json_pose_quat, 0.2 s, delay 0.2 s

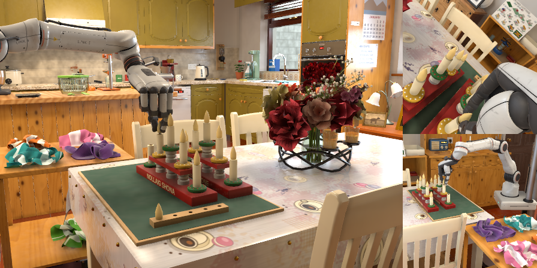R 665 307 953, 3 -3 -100, 62 -78 4, 1, tips 20 50 177, 23 82 178, 9 63 99, -14 58 88, -31 57 80. Camera 695 -863 1136, 8 98 -18, 100 -9 -1
{"arm": {"position": [0.665, 0.307, 0.953], "rotation": [0.017, 0.944, 0.329, 0.008], "gripper": 0.001, "thumb": [0.020, 0.050, 0.177], "index": [0.023, 0.082, 0.178], "middle": [0.009, 0.063, 0.099], "ring": [-0.014, 0.058, 0.088], "little": [-0.031, 0.057, 0.080]}}

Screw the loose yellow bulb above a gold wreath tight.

{"arm": {"position": [0.665, 0.308, 0.952], "gripper": 0.009, "thumb": [0.020, 0.045, 0.176], "index": [0.024, 0.087, 0.178]}}
